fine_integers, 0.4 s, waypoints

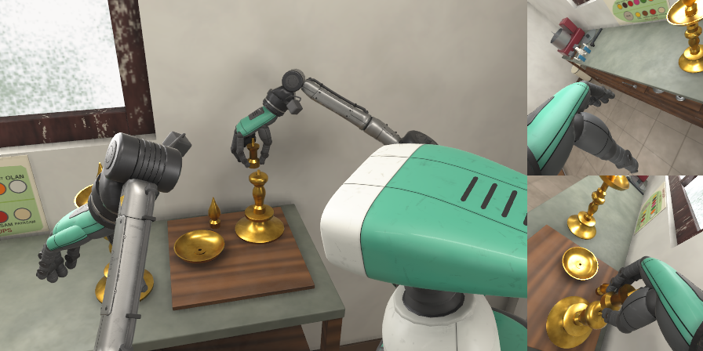R 538 -451 1014, 0 0 -100, 87 49 0, 22, tips 15 25 124, 24 61 125, 6 63 125, -10 43 56, -22 42 51. L 521 134 1137, 0 0 -100, -100 0 0, 96, tips 15 12 123, 21 -106 124, 4 -106 125, -13 -107 122, -28 -104 102. Base. Camera 143 514 1568, 31 -81 -50, -94 -35 -1
53819,-45087,101357,15814,27133,-81,2210,1505,2453,12416,2353,6058,12529,595,6268,12495,-991,4334,5569,-2189,4200,5076,52075,13367,113713,-22201,22214,53,9600,1508,1201,12308,2108,-10567,12423,400,-10621,12530,-1252,-10690,12154,-2813,-10438,10221,0,0,0

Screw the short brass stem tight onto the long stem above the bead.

52817,-46144,100206,15803,27134,-69,762,1711,4628,11805,2193,4955,12120,556,5187,12009,-1008,4358,5550,-2154,4199,5073,52003,13341,113747,-22197,22211,50,9600,1508,1201,12308,2108,-10567,12423,400,-10620,12530,-1252,-10690,12154,-2813,-10438,10221,-3,-2,1
